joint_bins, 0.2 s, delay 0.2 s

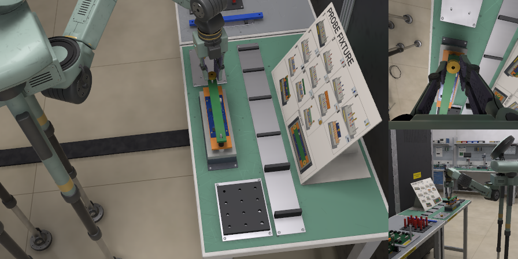R joints -44 115 74 114 61 93 -153, 609 -137 945, 0 0 -100, 98 -20 0, 23. Torso joints 572. Camera 201 -952 1918, 23 55 -81, 89 -45 -6

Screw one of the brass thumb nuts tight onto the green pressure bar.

128 127 129 129 129 127 128 0 128
